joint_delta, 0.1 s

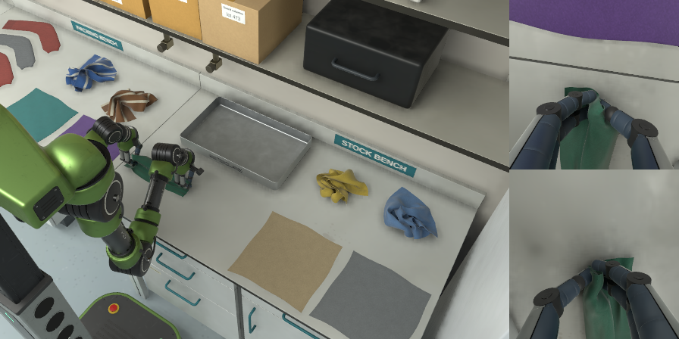R joints -19 2 108 -12 -71 -163, 516 -92 18, 0 0 -100, -100 -4 0, 0, tips 0 -7 146, 12 5 147, -12 7 147. L joints -13 -3 113 -11 -71 -164, 496 146 18, 0 0 -100, 100 5 0, 0, tips 0 8 145, 12 -5 146, -12 -7 146. Torso joints 696. Base. Camera -282 -909 1437, 53 35 -77, 54 -84 -1

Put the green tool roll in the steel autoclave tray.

R502501501503498499500t500529482i500480489m500477487 L501502499502496499500t500474484i500520489m500520489 B500500500
